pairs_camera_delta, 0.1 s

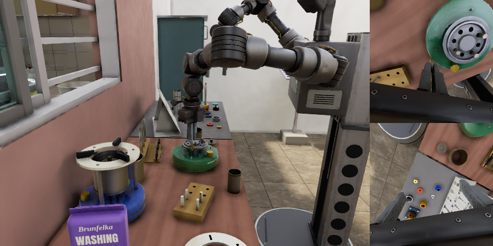R 163 -256 1378, 0 95 32, -80 19 -57, 110. L 29 56 1058, 1 95 31, 73 -22 65, 4. Base. Camera 542, 0 -95 -31

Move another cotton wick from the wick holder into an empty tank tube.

R: position x=+0 y=+0 z=+0 | L: position x=-8 y=-26 z=+48 rotation rx=+0.0 ry=-0.5 rz=-0.2 grip=-4 | base forward=+0 left=+0 turn_left=+0.0
